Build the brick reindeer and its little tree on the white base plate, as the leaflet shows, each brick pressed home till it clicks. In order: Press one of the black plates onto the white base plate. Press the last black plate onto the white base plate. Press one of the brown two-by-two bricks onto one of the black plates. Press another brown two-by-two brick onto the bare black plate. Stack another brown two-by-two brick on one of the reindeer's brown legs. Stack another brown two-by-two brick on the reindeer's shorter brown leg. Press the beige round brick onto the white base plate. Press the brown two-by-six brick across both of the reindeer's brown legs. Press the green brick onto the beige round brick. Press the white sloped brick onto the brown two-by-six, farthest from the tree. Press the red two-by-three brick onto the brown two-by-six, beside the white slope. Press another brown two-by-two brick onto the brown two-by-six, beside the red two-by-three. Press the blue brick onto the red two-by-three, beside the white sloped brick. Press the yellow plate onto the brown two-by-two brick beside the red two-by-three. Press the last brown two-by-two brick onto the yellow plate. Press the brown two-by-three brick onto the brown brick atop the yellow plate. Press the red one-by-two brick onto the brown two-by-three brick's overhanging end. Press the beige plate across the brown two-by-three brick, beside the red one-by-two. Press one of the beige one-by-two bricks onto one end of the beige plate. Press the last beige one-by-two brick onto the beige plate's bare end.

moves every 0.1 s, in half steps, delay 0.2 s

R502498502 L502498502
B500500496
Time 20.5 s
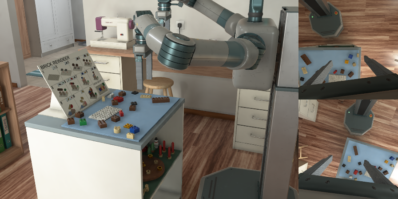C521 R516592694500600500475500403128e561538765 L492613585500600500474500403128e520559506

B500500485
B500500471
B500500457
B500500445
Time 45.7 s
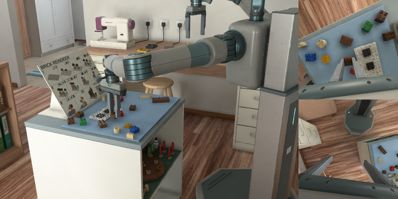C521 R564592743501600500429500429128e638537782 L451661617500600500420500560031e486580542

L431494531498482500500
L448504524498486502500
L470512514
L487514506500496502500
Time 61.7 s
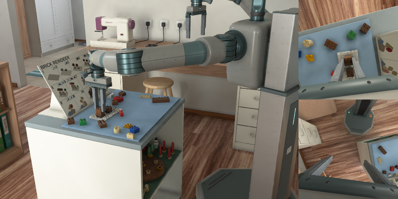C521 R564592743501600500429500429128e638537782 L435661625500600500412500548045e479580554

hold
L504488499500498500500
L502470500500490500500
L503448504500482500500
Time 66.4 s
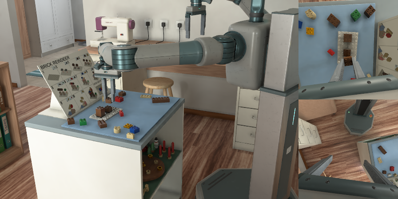C521 R564592743501600500429500429128e639538781 L444655643500600500407500537031e475579563

L500512488498512500500
Le499496504
L502504500
hold
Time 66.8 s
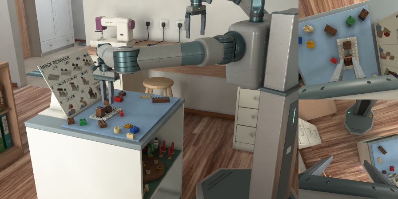C521 R564592743501600500429500429128e639538781 L443656638500600500412500548031e476579560

hold
hold
L501500504
L499504506
L499506506
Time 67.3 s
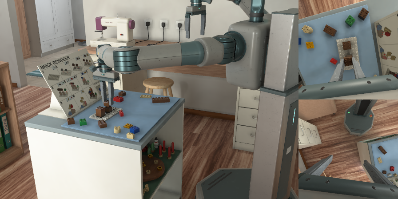C521 R564592743501600500429500429128e639538781 L443657638500600500413500549031e476579560

L499506504
L500508502
L502510500
L502520500
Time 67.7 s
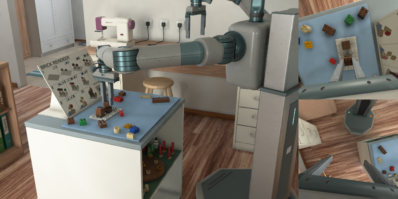C521 R564592743501600500429500429128e639538781 L442658639500600500413501549031e476579562

L502526500
L502526500
L502522500500500500500
hold
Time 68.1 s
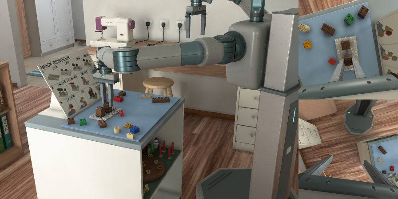C521 R564592743500600500429500429128e638538781 L442660639500600500413500548031e475580562

hold
hold
L502510500
L502500500500500500514
L502498500
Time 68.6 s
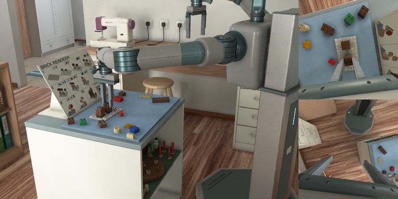C521 R564592743500600500429500429128e638538781 L442660639500600500412500548031e475580562

hold
hold
L506486499502498500500
L504468499500494500500
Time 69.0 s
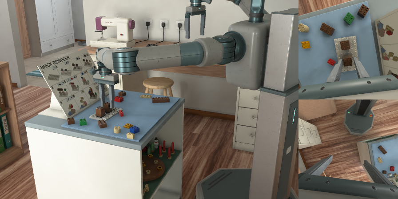C521 R564592743501600500429500429128e638538781 L442661639500600500413500549045e475581562

L504446497500488500500e502478500
L506420487500482500500
L513406469500478500497
L521424437500476500500
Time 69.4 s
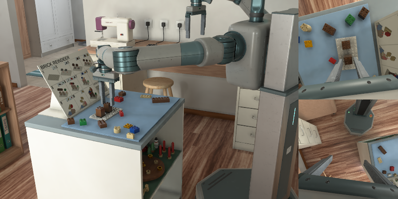C521 R564592743501600500429500429128e639538781 L442655639500600500411500545045e476578561

L530456409500476500500
L536492388500476500500
L539514381500476500500
L539526381500474500500
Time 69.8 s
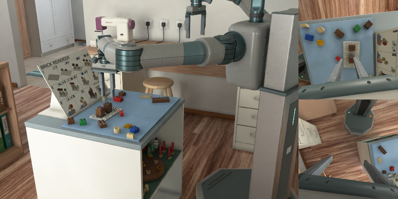C521 R564592743501600500429500429128e639538781 L446644628500600500405500532042e482577548

L537534383498474498500
L538538385498474498500
L538544387500476498500
L535544394500476500500
